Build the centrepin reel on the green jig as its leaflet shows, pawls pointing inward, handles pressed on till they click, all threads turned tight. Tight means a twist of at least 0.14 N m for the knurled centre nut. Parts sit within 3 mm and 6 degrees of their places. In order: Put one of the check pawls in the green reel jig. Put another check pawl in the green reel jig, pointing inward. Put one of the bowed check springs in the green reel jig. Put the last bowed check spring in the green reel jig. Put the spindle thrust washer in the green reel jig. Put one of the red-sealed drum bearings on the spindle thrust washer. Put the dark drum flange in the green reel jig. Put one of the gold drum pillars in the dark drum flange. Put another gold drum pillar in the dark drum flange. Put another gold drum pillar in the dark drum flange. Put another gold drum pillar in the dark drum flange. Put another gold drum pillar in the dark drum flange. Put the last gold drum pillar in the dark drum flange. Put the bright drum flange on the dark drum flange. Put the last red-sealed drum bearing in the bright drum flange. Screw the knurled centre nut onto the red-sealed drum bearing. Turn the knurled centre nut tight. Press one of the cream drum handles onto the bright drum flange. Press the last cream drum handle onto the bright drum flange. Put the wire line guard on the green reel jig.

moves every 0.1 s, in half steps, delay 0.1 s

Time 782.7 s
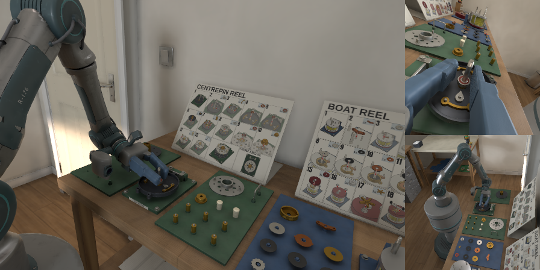C522 R475598396580527446446495416027e418495389

hold
hold
R499494498
R499488498500500500511
R499466498
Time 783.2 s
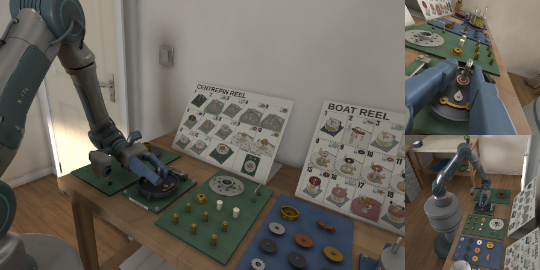C522 R475598395580527446446495416027e418495389

R498446499
R495440505503500505500
R489448522510500512500
R477460549519502528500
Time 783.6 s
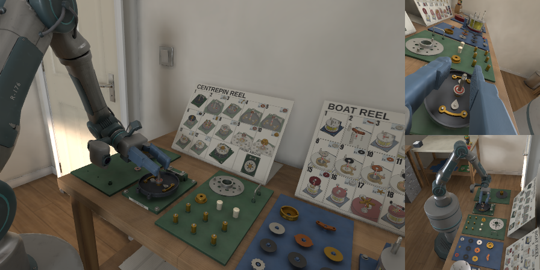C522 R475589396579529447446495416038e417489382

R465474576528504541500
R458488591535502548500
R455500596539502552500
R455506596539502554500
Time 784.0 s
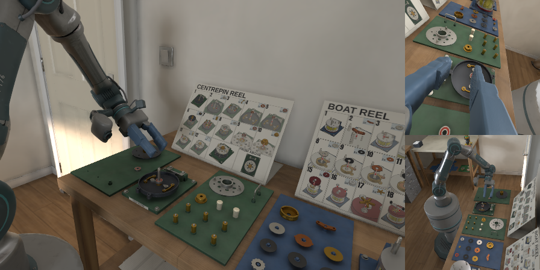C522 R468584411566558453445496416038e415482371

R456512598540502555500
R455518598539502556500
R456520596539500554500
R459526592537500550500
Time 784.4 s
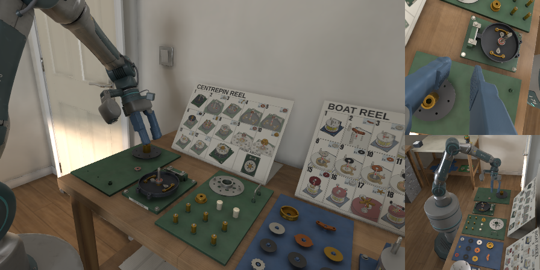C522 R458586433535590473445497416038e418480369

R463530583535502547500
R472534561527502535500
R482528535519500521500
R490518514
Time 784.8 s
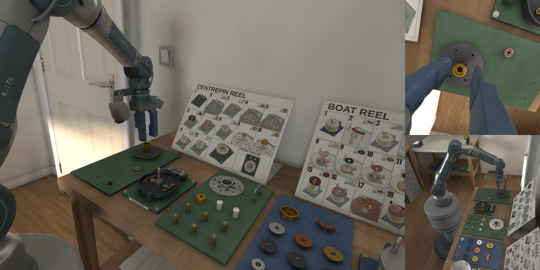C522 R451592449506600494445498416038e424483372

hold
hold
hold
hold
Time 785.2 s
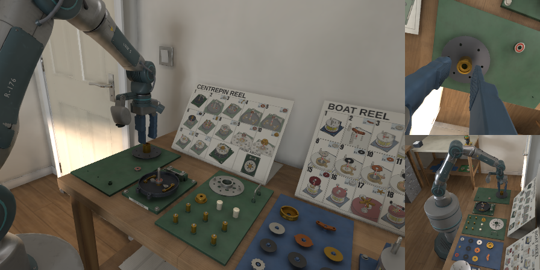C522 R450595452500600499446499416038e425484373

hold
R499508498
R499518498
R498524497
